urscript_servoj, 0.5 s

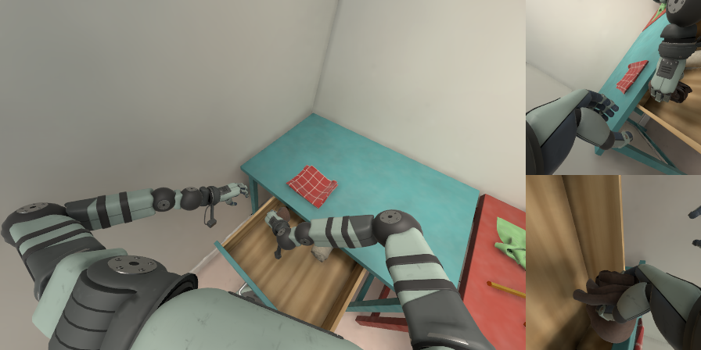R joints 75 5 51 95 8 53 -109, 444 64 762, 52 -21 -83, 36 93 -1, 27, tips 13 17 104, 17 57 105, 4 57 105, -10 52 102. L joints 26 82 123 128 10 14 -111, 425 215 899, 27 -21 -94, -74 58 -34, 40, tips 13 -13 104, 18 -66 105, 3 -66 106, -11 -66 103. Torso joints 770. Base. Head 18 52. Camera 125 25 1496, 58 19 -79, 31 -95 0
servoj([1.3092, 0.0895, 0.8939, 1.6555, 0.1337, 0.9288, -1.9048]) # right
rq_move(169) # right
set_thumb([0.013, 0.017, 0.104]) # right
set_index([0.017, 0.057, 0.105]) # right
set_middle([0.004, 0.057, 0.105]) # right
set_ring([-0.010, 0.052, 0.102]) # right
servoj([0.4481, 1.4243, 2.1530, 2.2275, 0.1676, 0.2435, -1.9314]) # left
rq_move(127) # left
set_thumb([0.013, -0.013, 0.104]) # left
set_index([0.018, -0.066, 0.105]) # left
set_middle([0.003, -0.066, 0.106]) # left
set_ring([-0.011, -0.066, 0.103]) # left
set_torso([0.770])
set_base([0.000, 0.000, 0.0000])
set_head([0.3142, 0.9089])

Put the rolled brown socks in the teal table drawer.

servoj([1.2195, 0.0120, 0.8041, 1.4606, 0.0102, 0.8515, -1.9400]) # right
rq_move(174) # right
set_thumb([0.012, 0.019, 0.104]) # right
set_index([0.017, 0.056, 0.105]) # right
set_middle([0.004, 0.057, 0.104]) # right
servoj([0.4491, 1.4254, 2.1540, 2.2291, 0.1690, 0.2437, -1.9296]) # left
rq_move(128) # left
set_index([0.018, -0.065, 0.106]) # left
set_middle([0.004, -0.066, 0.105]) # left
set_base([0.000, 0.000, 0.0002])
